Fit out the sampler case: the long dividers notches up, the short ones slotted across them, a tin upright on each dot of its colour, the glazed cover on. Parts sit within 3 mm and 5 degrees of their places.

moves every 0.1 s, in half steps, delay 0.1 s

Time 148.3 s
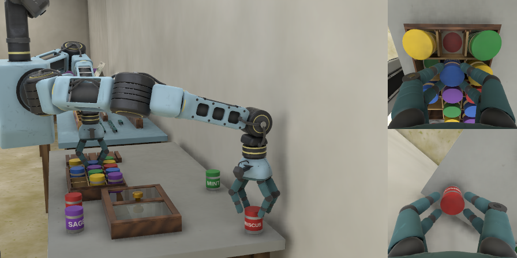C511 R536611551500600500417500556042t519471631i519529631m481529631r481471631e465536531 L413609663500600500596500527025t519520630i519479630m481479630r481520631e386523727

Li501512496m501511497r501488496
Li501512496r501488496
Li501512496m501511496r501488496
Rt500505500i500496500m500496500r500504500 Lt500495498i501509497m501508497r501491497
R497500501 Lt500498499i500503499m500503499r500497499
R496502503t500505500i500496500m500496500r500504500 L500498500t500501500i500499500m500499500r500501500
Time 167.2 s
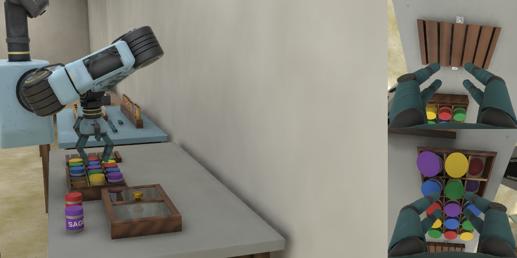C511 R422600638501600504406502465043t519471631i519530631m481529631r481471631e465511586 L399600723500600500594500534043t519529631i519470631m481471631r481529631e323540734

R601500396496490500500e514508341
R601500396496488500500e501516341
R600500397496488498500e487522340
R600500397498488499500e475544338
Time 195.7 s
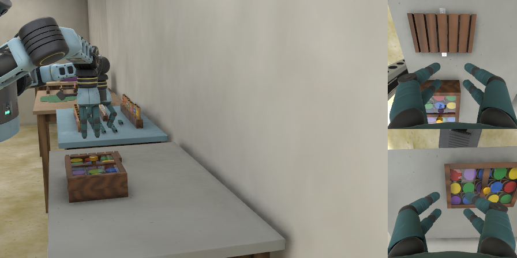C511 R421574620500600500474500597044t519470631i519530631m481530631r481470631e413506545 L411586718501600500596499527043t518529631i519471631m481471631r481529631e341543746

hold
hold
hold
hold
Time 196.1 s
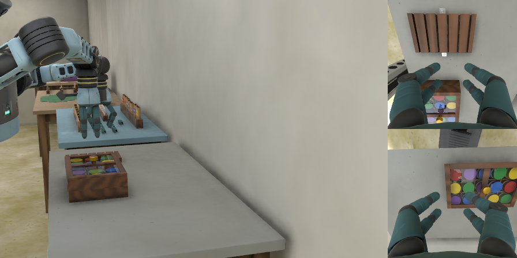C511 R421574620500600500474500597044t519470631i519530631m481530631r481470631e413506545 L411586718501600500596499527043t518529631i519471631m481471631r481529631e341542746

done
